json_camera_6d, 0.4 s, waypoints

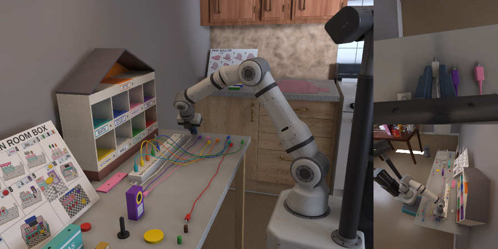R 36 34 1616, 25 61 75, 92 8 -37, 11. Base. Camera 562, -3 -95 -31
{"arm": {"position": [0.036, 0.034, 1.616], "rotation": [0.292, -0.785, 0.546, 0.924, 0.084, -0.373], "gripper": 0.011}, "base": [0.000, 0.000, 0.000]}

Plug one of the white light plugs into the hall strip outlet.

{"arm": {"position": [0.026, -0.010, 1.583], "rotation": [0.486, -0.608, 0.628, 0.863, 0.224, -0.452], "gripper": 0.000}, "base": [0.000, 0.000, 0.000]}
